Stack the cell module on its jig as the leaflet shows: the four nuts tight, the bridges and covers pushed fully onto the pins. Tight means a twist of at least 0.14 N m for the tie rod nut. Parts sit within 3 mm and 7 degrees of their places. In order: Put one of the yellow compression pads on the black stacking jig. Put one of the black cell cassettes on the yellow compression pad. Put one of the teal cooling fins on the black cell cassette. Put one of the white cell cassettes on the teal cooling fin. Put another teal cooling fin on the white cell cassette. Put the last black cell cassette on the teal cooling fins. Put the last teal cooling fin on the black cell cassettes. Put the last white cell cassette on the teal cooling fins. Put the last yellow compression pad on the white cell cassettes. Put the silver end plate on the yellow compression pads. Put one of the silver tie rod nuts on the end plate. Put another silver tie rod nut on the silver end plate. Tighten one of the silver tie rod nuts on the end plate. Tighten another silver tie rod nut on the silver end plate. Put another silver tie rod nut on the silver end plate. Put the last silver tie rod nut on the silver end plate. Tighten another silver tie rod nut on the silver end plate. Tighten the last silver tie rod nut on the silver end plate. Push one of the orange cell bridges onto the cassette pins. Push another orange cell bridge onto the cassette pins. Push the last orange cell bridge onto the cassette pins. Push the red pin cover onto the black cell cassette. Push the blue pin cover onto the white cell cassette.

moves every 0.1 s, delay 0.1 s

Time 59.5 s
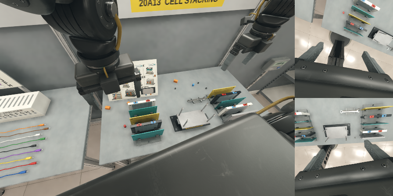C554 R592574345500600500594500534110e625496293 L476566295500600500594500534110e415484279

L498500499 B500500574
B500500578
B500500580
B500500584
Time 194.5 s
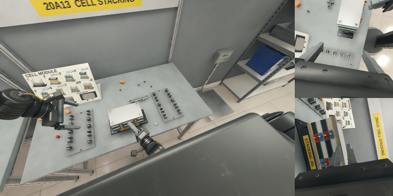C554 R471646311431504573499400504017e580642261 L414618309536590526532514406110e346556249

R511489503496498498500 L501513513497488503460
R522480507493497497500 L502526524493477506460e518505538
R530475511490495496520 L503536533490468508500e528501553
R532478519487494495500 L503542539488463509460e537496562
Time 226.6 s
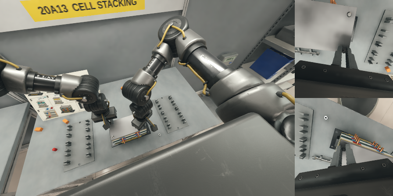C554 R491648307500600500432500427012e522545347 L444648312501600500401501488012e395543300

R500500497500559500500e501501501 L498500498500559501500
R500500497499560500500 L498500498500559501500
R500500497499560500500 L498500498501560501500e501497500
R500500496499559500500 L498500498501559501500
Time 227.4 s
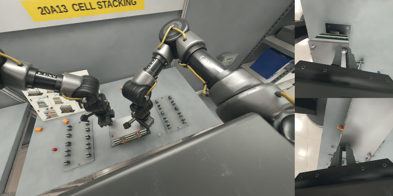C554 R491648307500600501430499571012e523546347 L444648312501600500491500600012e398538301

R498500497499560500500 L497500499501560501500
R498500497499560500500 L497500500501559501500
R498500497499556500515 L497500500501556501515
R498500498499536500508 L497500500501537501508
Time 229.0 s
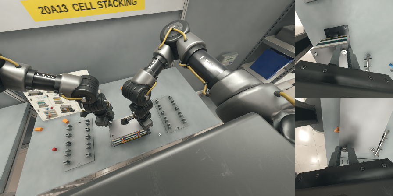C554 R491648307500600500434500575020e524548348 L444648312501600501498500600020e396540301

R500500500500441500500 L500500500500441500500e496506499
R500500499500441500500 L500501500500441500500
R500500500500441500500 L500500500500441500500
R500500500500441501500e497496498 L501500500500440500500
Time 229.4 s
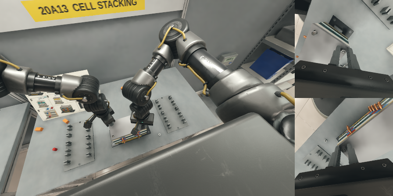C554 R491648306500600500400500504020e523547348 L444648312501600500426500568020e395544300

R500500500500441501500 L500500500500440500500
R500500500500440500500 L500500500500441500500e496507499
R500499500500441500500 L500499500500441499500
R500500500500440500500 L500500499500441500500
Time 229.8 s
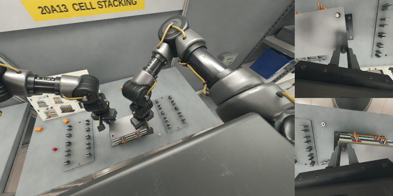C554 R491648307500600500428500431020e523545347 L444648312500600500400500494020e393548299

R501500499500441501500 L500500499500441500500
R500500500500440501500e499497499 L500500500499441500500
R500500500500440500500 L500500501500440499500e498507499
R500500500500441500500 L501500500500441499500
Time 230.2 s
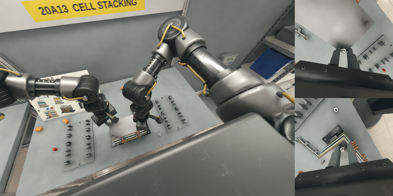C554 R491648307499600500500500400020e522544347 L444648312501600500436501424020e391552299

R500499500500441500500 L500500499500440500500
R500500500500441500500e500496500 L500500499499440500500e502499500
R500500500500441500500 L500500500499441500500e503495502
R501500500500441500500 L500499500500441500500
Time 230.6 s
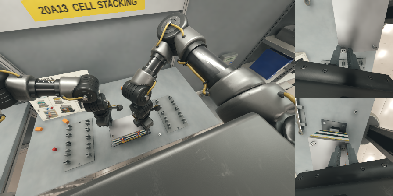C554 R491648307500600500572500431020e521543347 L444648312500600500511500401020e391553298

R501500500500441500500e498496499 L500500499500441500500
R500500500500441500500 L500500500500441499500e500498500
R499500500500445500500 L500500500500445499500
R500500499500463500500 L500500500500464500500e502496501
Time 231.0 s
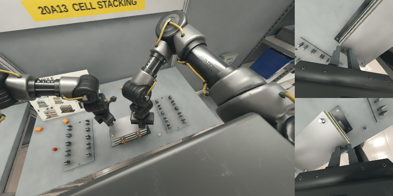C554 R491648307500600500600500504020e520541346 L444648312501600501579500439020e391553298

L500500500500485500500
L500499501500497500500
R500500500500500500480 L500500500500500500480
hold
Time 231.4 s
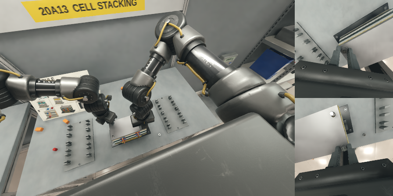C554 R491649306500600500596500527020e520542346 L444649312500600501591500458020e391553298

L500500500500500500500
hold
hold
hold
R499500500500523500500 L499500500500522500500
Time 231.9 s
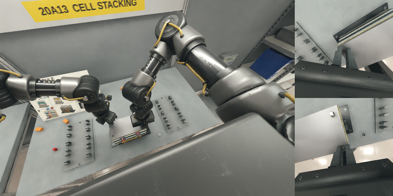C554 R491649307500600500596500527012e520542346 L444648312501600500591500458012e391553299

R499500500500545500500 L499500500500545500500
R499500500500558500500e502502501 L499500500500559501500e503490503
R499500500500559500500 L499500500500560501500
R500500500500559500500 L499500500501559501500
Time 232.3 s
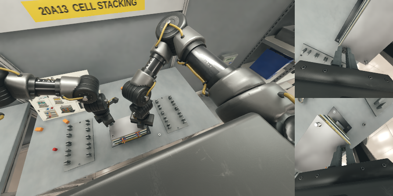C554 R491648307500600500595500470012e520542346 L444648312501600500554500416012e391551299

R500500500500560500500e503504501 L499500500501560501500e503490503
R500500500500559500500 L499500500501559501500
R501500500500560500500e502501501 L499500499500560501500
R501500499500559500500 L499500499500559501500
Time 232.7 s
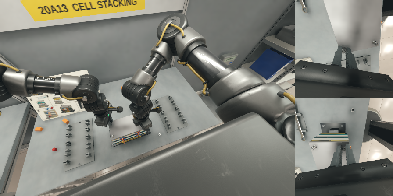C554 R491648307500600500544500410012e521543346 L444648312501600500476500403012e393547299

R501500499500559500500 L499500499501559501500e505488502
R501500498500559500500 L499500499501559501500
R501500498500559499500 L499500499501559501500
R501500498500559499500e501503501 L499500499500559501500e506490502
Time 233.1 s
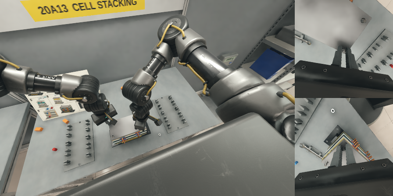C554 R491648307499600500466500406012e522544347 L444648312501600500414501450012e395543300

R501500497499559500500 L499500499500560501500
R501500497499560500500 L499500499500560501500
R501500496499560500500e499502500 L498500499501560501500e505490501
R500500496499559500500 L498500499501559500500e502497500
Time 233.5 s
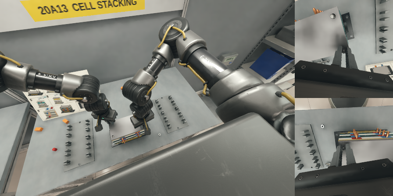C554 R491648307499600500408500460012e523546347 L444648312501600500404501528012e397540301

R500500496499559500500 L498500499501559500500
R500500496499559500500 L498500499501559501500
R499500496499559500500 L498500499501559501500e499504500
R499500496499559500500 L498500499501559501500
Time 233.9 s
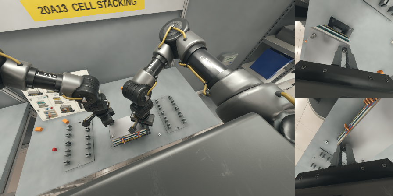C554 R491648307500600501407499538012e523546347 L444648312501600500453500588012e398538301

R498500496499560500500 L498500499500560501500
R498500496499559500500e502503501 L498500499500559501500e499500500
R498500497499559500500e500502500 L498500499501559501500
R497500497499559500500 L498500500501559500500
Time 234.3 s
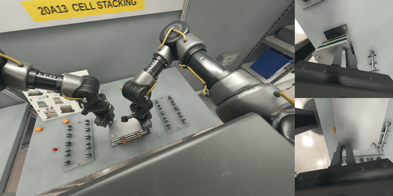C554 R491648307500600500463500593012e523548348 L444648312501600500532500595012e397539301

R497500497499555501515 L498500500501556500515
R497500498500537501508 L498500500500537501508
hold
R499500499500503500500 L499500500500503500500
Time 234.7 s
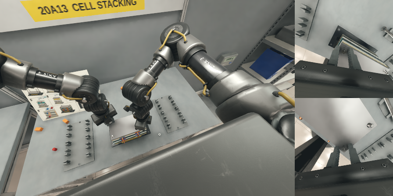C554 R491648307500600500525500597027e524550348 L444648312500600500581500558027e399537301

hold
hold
R501500500500496500500 L501500499500496500500
R500500500500477500500e500497500 L500500499500477500500
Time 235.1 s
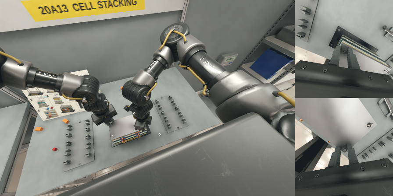C554 R491648306500600500525500597020e524550348 L444648312501600500581499558020e399537301

R500500500500457500500 L500500500500457500500
R499500500500445500500 L500500500500445500500
R500499500500441500500e497496499 L500500500500441500500
R500499500500440500500 L500500499500440499500
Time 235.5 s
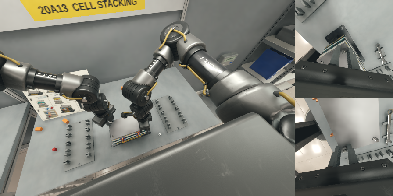C554 R491648306500600500469500595020e524549348 L444648312500600500537500593020e398539301

R500500500500440500500 L500500500500440499500
R500501500500441500500e498497499 L500500500500441500500
R500500500500440500500 L500500500500440500500
R500499500500440500500 L501500500500441500500
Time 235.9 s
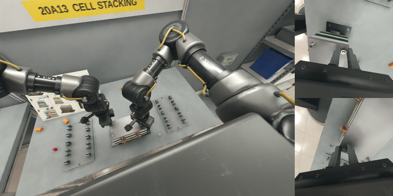C554 R491648307500600500410500543020e524548348 L444648312500600501459500591020e395544300

R500499500500441500500e499494500 L500500499500441499500
R500500500500441501500 L500500500500440500500
R500500500500441501500 L500500500500440500500e498508499
R500501500500440500500 L500500500499441500500
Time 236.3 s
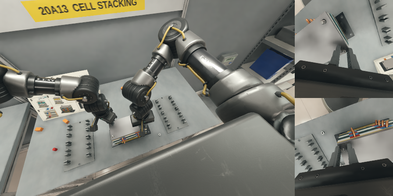C554 R491648307500600500406500465020e523546347 L444648312500600501406500533020e392548299

R500500500500440500500e496495498 L500500500500441499500
R500500500500441500500 L500500500500441499500
R500499499500441500500 L500500500500441500500
R500500500500441500500 L500500500499441500500e500506500
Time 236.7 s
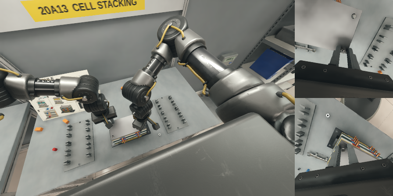C554 R491648307500600500461500408020e522545347 L444648312501600501411501455020e391552298

R501500500500441500500 L500500500499441500500
R501500500500441500500e500496500 L501500500500441500500e502496500
R500499500500441500500 L501499500500441500500
R500500500500441500500e498496499 L500499500500441500500e501499500
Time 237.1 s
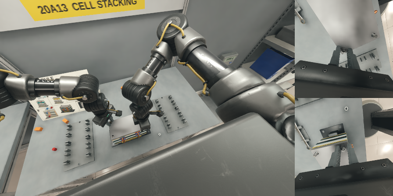C554 R491648306500600500540500408020e521543346 L444648312500600500471501404020e391553298

R500500500499442500500 L500500499500441499500
R500500500499442500500e499495499 L500500500500441499500e501497500
R500500500500441500500 L500501500499441499500e502497501
R500500499500440501500 L500500500499441500500
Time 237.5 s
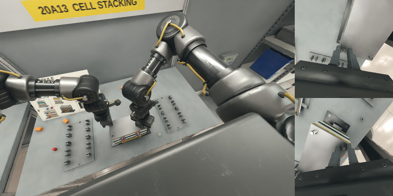C554 R491648307500600500594500465020e521542346 L444648312501600501549500413020e390554298

R500500499500445501500 L500500499500445500500
R500500500500464500500 L500500499500464500500
R500499500500484500500 L500500500500484500500
L500500500
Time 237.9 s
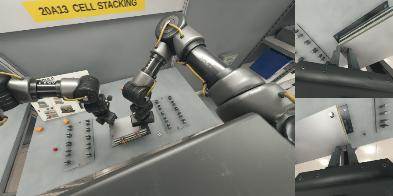C554 R491649307500600500597500526020e520542346 L444649312500600500590500457020e390556298

R500500500500500500480 L500500500500500500480
hold
hold
hold
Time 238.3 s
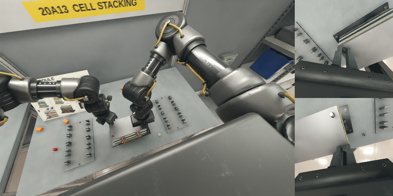C554 R491649307500600500596500527013e520542346 L444649312500600500591500458012e390556298

hold
hold
R499500499500521500500 L499499501500521500500e501494501
R499500499500543500500 L499499501500543500500
R499500499500556500500e500501500 L499499500501556500500
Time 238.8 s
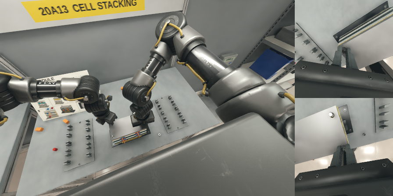C554 R491649307500600500598500518012e520542346 L444649312501600500587500451012e390555298

R499500500500558500500 L499499500501558500500e504489503
R499500499500557500500 L499499500501558500500
R500500499500557500500 L499499500501557501500
R500500499500557500500 L499499500501557501500
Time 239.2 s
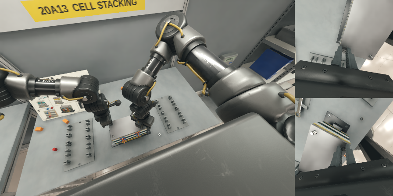C554 R491648307500600500584500446012e520542346 L444649312501600500529500404012e391551299

R500500499500557500500 L500499500501557501500e506488503
R500500499500557500500 L500499499501557501500
R501500499500557500500e502502501 L499499499501557501500
R501500498500557500500 L499499499501557501500
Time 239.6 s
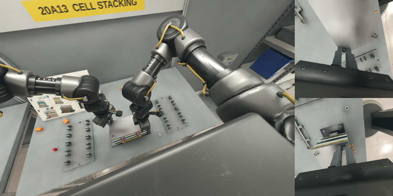C554 R491648307500600500522500402012e522544347 L444649312501600500454501411012e393548299

R501500498500557500500 L499499499500557501500
R501500498499556500500e502503501 L499499498500556501500e506489502
R501500498499557500500 L499499498501557501500
R501500497499557500500 L499499498501558500500
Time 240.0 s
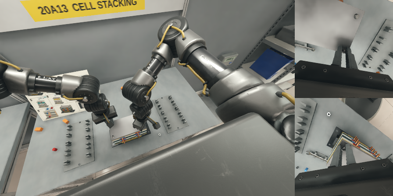C554 R491648307500600500447500415012e522545347 L444648312501600500405501469012e395544300

R500500497500557499500 L499499498500558501500
R500500497499558499500e500503500 L498500498500558501500e507489502
R500500497499555500500 L498500498500555501500
R500500497499542500500 L498499498500542500500
